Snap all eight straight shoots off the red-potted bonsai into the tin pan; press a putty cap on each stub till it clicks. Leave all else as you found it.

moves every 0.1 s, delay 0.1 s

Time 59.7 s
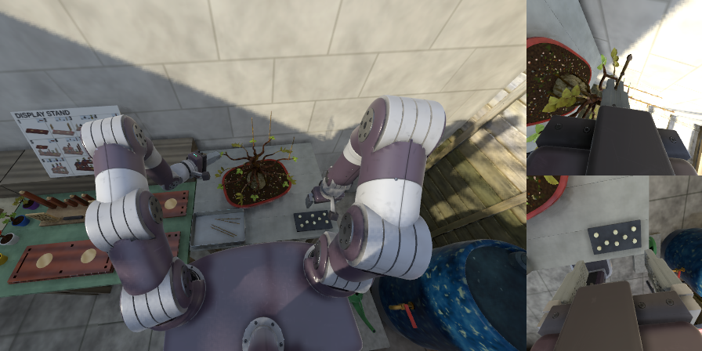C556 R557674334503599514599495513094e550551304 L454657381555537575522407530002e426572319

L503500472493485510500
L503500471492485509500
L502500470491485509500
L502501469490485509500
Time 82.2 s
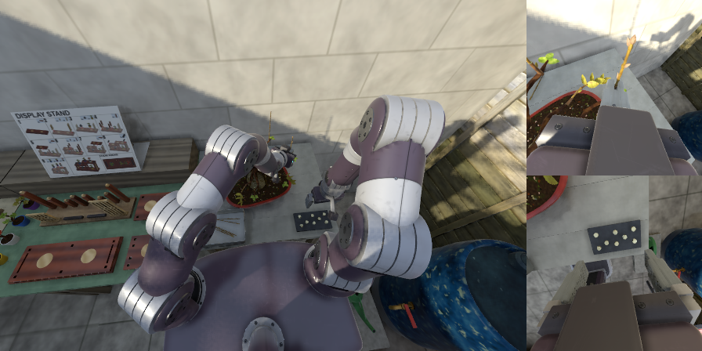C556 R556674334503599514599495513094e550551305 L532662391545553572585500447002e485576315

L503499497510509512500
L503499497510509512500
L503499496510508512500
L503500496511508513500
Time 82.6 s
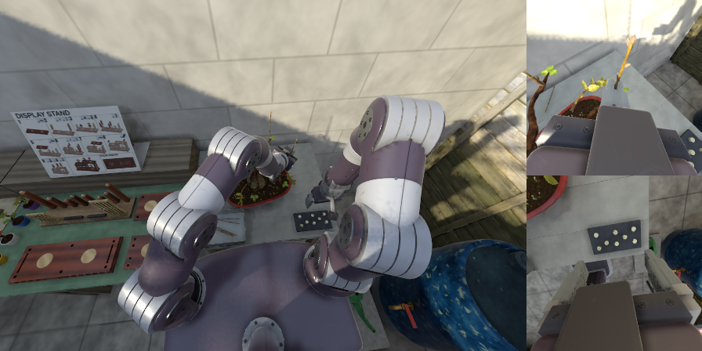C556 R556674334503599514599495513094e550551305 L533662390544551574577521440002e486576314

L504500496511508514500
L504500496510507514500
L504501496510507514500
L504501495511507514500
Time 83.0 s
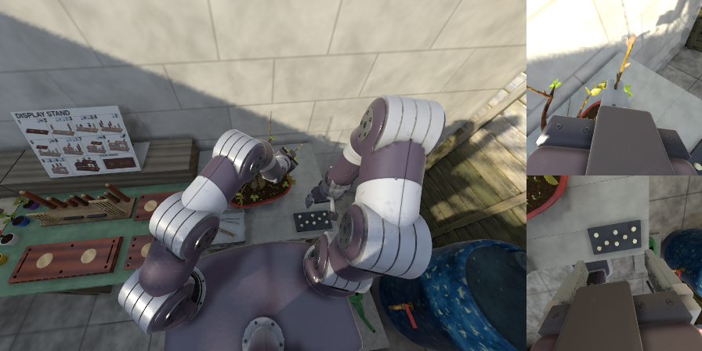C556 R557674334503599514599495513094e550551305 L534663389542548577565544438002e488577313

L505501495511506515500
L505502495510506515500
L505502495509506515500
L505502495509505516500
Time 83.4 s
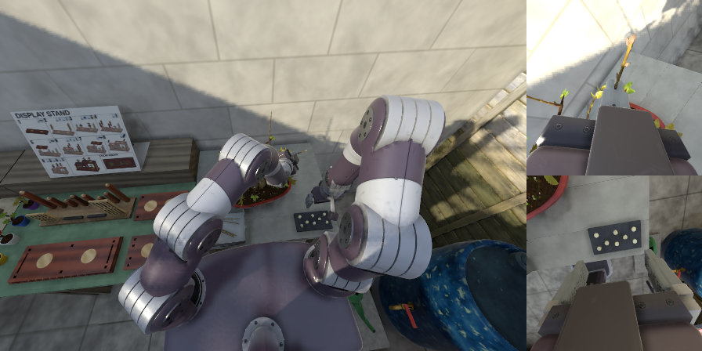C556 R557674334503599514599495513094e550551305 L535663388537544582549565442002e492579312

L505503495509504516500
L505503495509505516500
L506503495509505517500
L506504495508504517500
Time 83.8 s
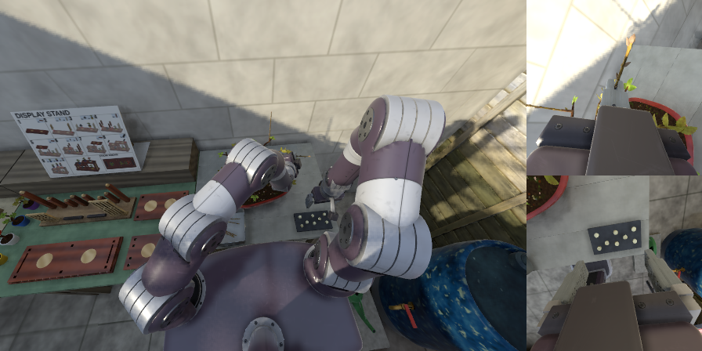C556 R557674334503599514599495513094e550551304 L536664387532541586530581450002e495582311

L506504495508503517500
L506504495507503516500
L506503495504503511500
hold
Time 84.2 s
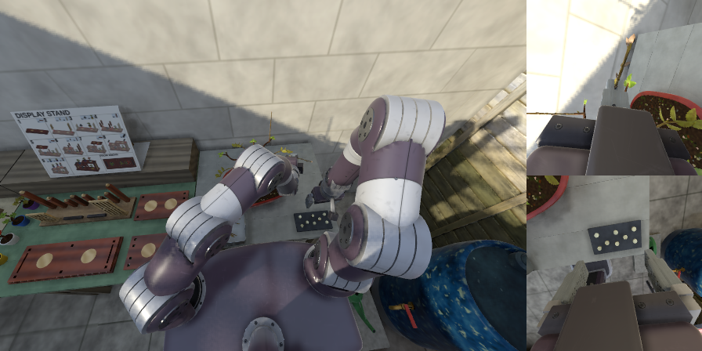C556 R557674334504599514599495513094e551551304 L537666387524537590509591460002e499585309

L505501495500502502500
hold
hold
L503499497
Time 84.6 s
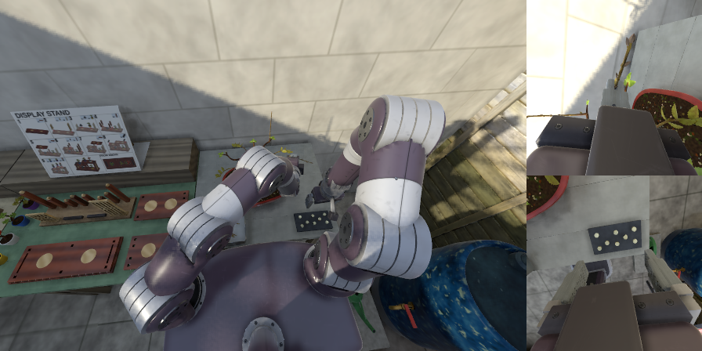C556 R557674334504599514599495513094e551551304 L537666387523538590505592460002e500585309

L500498499
L499498500
L498498501
L497498502
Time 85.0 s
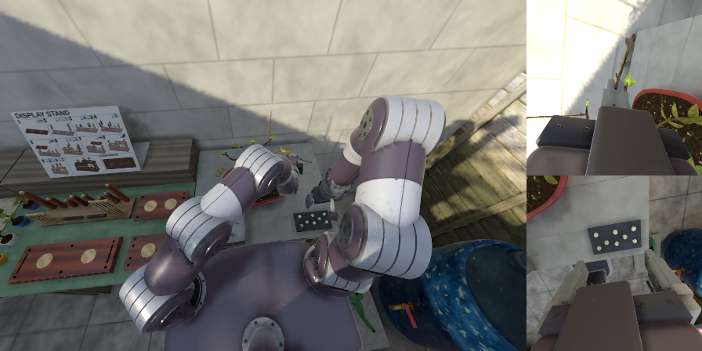C556 R556674334503599514599495513094e550551305 L536666387524539589505591459002e498585310

L496498502
L496498503502500501500
hold
hold
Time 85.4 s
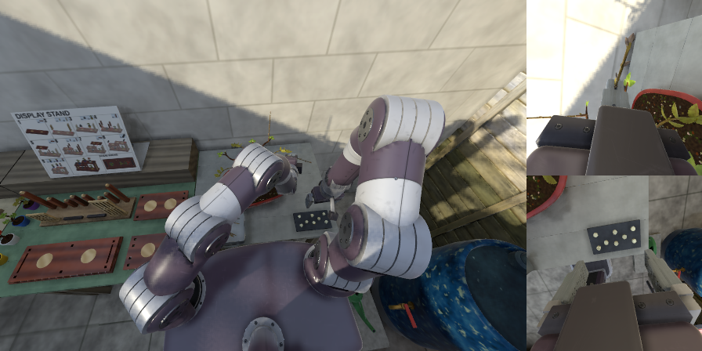C556 R556674335503599514599495513094e549551305 L535666388525539589504591459002e497584311

L498496501499497495500
L499495501495494488500
L499495501493493485500
L498495501494493485500
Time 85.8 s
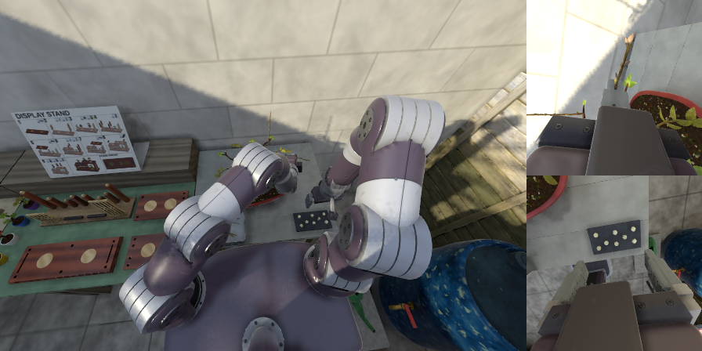C556 R556674334503599514599495513094e549551305 L535665387525541588514588455002e496583310

L498495501494493486500
L498495501493493486500
L498495501493494485500
L497495501494494485500
